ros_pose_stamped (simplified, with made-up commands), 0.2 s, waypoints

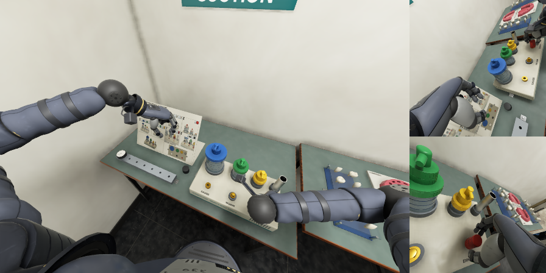R 346 -183 874, 0 0 -100, 65 -76 0, 40, tips 15 19 124, 23 74 126, 6 74 125, -10 41 64, -22 39 58. L 480 241 1081, 0 0 -100, -64 76 0, 26, tips 15 -26 124, 24 -67 125, 6 -67 126, -10 -40 66, -21 -39 60. Base. Camera 129 15 1471, 67 13 -73, 19 -98 0
right_pose: {position: {x: 0.3461, y: -0.1828, z: 0.8742}, orientation: {x: -0.938, y: -0.347, z: 0.000, w: 0.000}}
right_gripper: {position: 0.0396}
right_thumb: {thumb_x: 0.0147, thumb_y: 0.0194, thumb_z: 0.1243}
right_index: {index_x: 0.0234, index_y: 0.0741, index_z: 0.1257}
right_middle: {middle_x: 0.0065, middle_y: 0.0740, middle_z: 0.1254}
right_ring: {ring_x: -0.0099, ring_y: 0.0406, ring_z: 0.0637}
right_little: {little_x: -0.0218, little_y: 0.0394, little_z: 0.0580}
left_pose: {position: {x: 0.4798, y: 0.2410, z: 1.0810}, orientation: {x: -0.343, y: 0.939, z: 0.000, w: 0.001}}
left_gripper: {position: 0.0259}
left_thumb: {thumb_x: 0.0153, thumb_y: -0.0264, thumb_z: 0.1241}
left_index: {index_x: 0.0239, index_y: -0.0673, index_z: 0.1253}
left_middle: {middle_x: 0.0060, middle_y: -0.0673, middle_z: 0.1255}
left_ring: {ring_x: -0.0098, ring_y: -0.0400, ring_z: 0.0660}
left_little: {little_x: -0.0210, little_y: -0.0393, little_z: 0.0595}
base: {forward: 0.0000, left: 0.0000, turn_left: 0.000}

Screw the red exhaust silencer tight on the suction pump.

right_pose: {position: {x: 0.3462, y: -0.1827, z: 0.8751}, orientation: {x: -0.868, y: -0.497, z: 0.000, w: 0.000}}
right_gripper: {position: 0.0393}
right_thumb: {thumb_x: 0.0143, thumb_y: 0.0188, thumb_z: 0.1243}
right_index: {index_x: 0.0233, index_y: 0.0740, index_z: 0.1257}
right_middle: {middle_x: 0.0064, middle_y: 0.0740, middle_z: 0.1250}
right_ring: {ring_x: -0.0099, ring_y: 0.0406, ring_z: 0.0657}
right_little: {little_x: -0.0208, little_y: 0.0394, little_z: 0.0590}
left_pose: {position: {x: 0.4797, y: 0.2408, z: 1.0813}, orientation: {x: -0.344, y: 0.939, z: 0.000, w: 0.002}}
left_gripper: {position: 0.0260}
left_thumb: {thumb_x: 0.0153, thumb_y: -0.0258, thumb_z: 0.1246}
left_index: {index_x: 0.0238, index_y: -0.0669, index_z: 0.1253}
left_middle: {middle_x: 0.0059, middle_y: -0.0673, middle_z: 0.1255}
left_ring: {ring_x: -0.0099, ring_y: -0.0400, ring_z: 0.0659}
left_little: {little_x: -0.0215, little_y: -0.0393, little_z: 0.0590}
base: {forward: -0.0001, left: 0.0000, turn_left: 0.000}
